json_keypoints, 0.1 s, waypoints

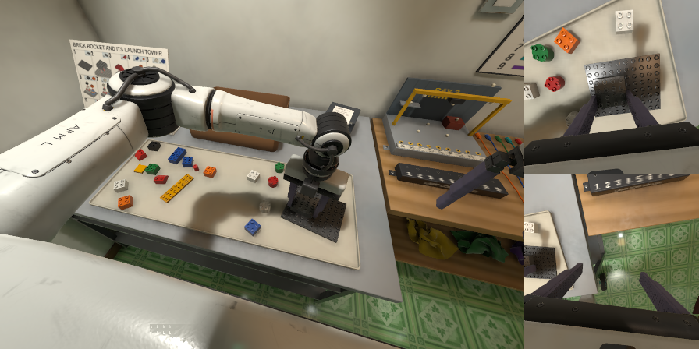R 400 -359 167, 0 0 -100, -30 -96 0, 128. L 418 -32 30, 0 0 -100, -22 -98 0, 63. Base. Head 14 52. Camera 143 19 497, 60 15 -78, 25 -97 0
{"right": {"points": [399.8, -359.0, 287.2, 421.6, -288.6, 167.0, 378.0, -430.1, 167.4]}, "left": {"points": [417.1, -31.9, 150.4, 408.4, -72.1, 30.2, 426.8, 9.0, 30.5]}, "base": [0.0, 0.0, 0.000], "head": [0.250, 0.900]}

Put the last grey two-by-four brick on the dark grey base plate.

{"right": {"points": [400.0, -358.7, 287.2, 421.8, -288.3, 167.0, 378.2, -429.8, 167.5]}, "left": {"points": [418.2, -31.8, 150.2, 407.2, -76.5, 30.2, 427.8, 13.1, 30.2]}, "base": [0.0, 0.1, 0.000], "head": [0.244, 0.900]}
